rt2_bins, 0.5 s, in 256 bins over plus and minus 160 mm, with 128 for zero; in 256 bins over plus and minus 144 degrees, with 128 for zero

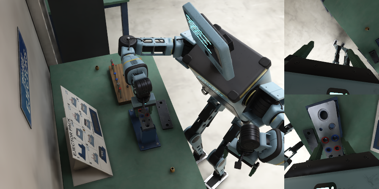R 466 -152 141, 0 0 -100, 92 -40 0, 58. L 388 372 278, -1 0 -100, 17 -99 0, 110. Base. Camera 1078 647 1510, -38 -51 -77, -79 62 -1

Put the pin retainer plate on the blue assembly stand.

0 128 128 122 128 128 128 144 128 128 128 128 128 128 0 128 128 128
